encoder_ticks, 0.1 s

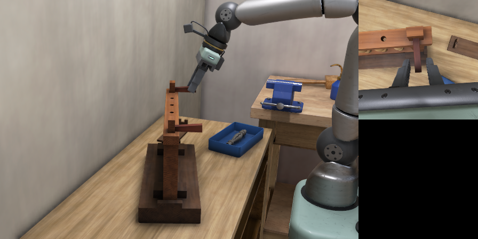R joints 14 -10 14 112 13 54 -25, 463 45 240, 40 15 -90, 34 -94 0, 30. Torso joints 247. Base. Camera 134 1178 568, 29 -89 -34, -95 -31 2
2209,1934,2207,3320,2198,2668,1765,30,247,0,0,2048

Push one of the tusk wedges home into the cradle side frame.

2212,1920,2202,3300,2198,2705,1777,30,247,0,0,2048
